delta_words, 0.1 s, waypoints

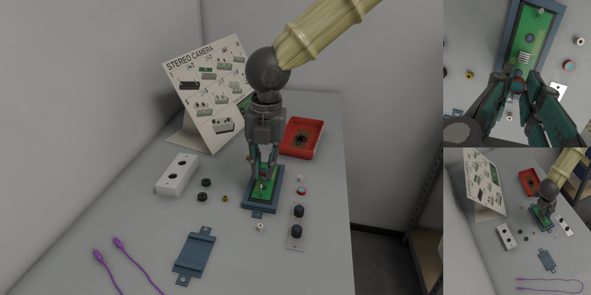R 78 410 548, -1 100 0, 96 1 -29, 19. Camera 498, -3 54 84, 100 5 0

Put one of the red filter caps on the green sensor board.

R right 2 down 19 tipaway 0 close 4
